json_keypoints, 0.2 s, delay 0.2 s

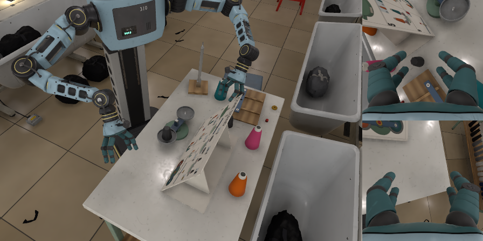R 542 -286 131, 64 -7 -77, 34 -87 36, 106, tips 18 -61 131, 19 61 131, -19 61 131, -19 -61 131. L 499 271 142, 23 -57 -79, -96 1 -28, 61, tips 19 38 131, 19 -39 131, -19 -39 131, -19 38 131. Base. Camera 1119 -397 942, -56 37 -74, 52 85 3
{"right": {"points": [465.7, -277.8, 223.2, 520.6, -231.4, 108.3, 563.5, -340.6, 153.6], "thumb": [18.2, -60.8, 131.0], "index": [18.6, 61.2, 131.1], "middle": [-18.6, 61.3, 131.0], "ring": [-18.6, -61.1, 131.4]}, "left": {"points": [472.2, 339.1, 236.9, 460.5, 271.8, 130.3, 538.2, 270.7, 153.2], "thumb": [19.0, 38.4, 130.8], "index": [18.6, -38.9, 130.7], "middle": [-18.6, -38.8, 130.9], "ring": [-18.6, 38.5, 131.2]}, "base": [0.0, 0.0, 0.000]}

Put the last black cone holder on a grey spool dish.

{"right": {"points": [465.7, -277.9, 223.1, 520.6, -231.6, 108.2, 563.5, -340.8, 153.5], "index": [18.6, 61.4, 131.2], "middle": [-18.6, 61.3, 131.1]}, "left": {"points": [492.3, 390.9, 198.8, 484.5, 303.8, 107.2, 562.2, 326.6, 115.0], "thumb": [19.0, 38.6, 130.9], "index": [18.6, -39.2, 130.8], "middle": [-18.6, -39.1, 130.9], "ring": [-18.6, 38.8, 131.2]}}
